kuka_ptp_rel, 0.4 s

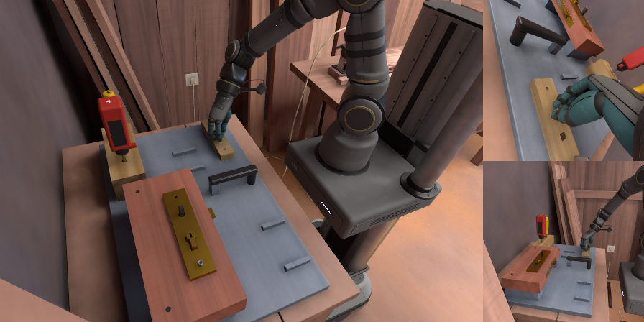R joints 46 11 -2 125 51 52 -119, 355 -167 893, 0 0 -100, 82 58 0, 2, tips 13 32 104, 20 46 105, 5 46 105. Torso joints 512. Base. Camera 590 432 1420, -33 -64 -69, -92 40 7

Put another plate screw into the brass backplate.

PTP_REL {A1 -1.24, A2 -4.69, A3 0.09, A4 -0.91, A5 -2.99, A6 2.83, A7 6.20}
GRIP(0.0)
